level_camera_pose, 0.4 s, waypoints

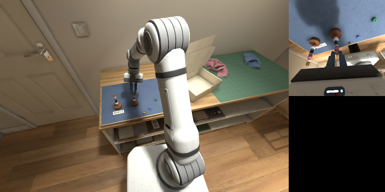R -69 531 466, -4 86 -50, 100 0 -9, 13. Camera 1456, 0 77 64, 100 0 0
R483633366496586450600500491013

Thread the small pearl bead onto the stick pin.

R483633366496587450600500491029
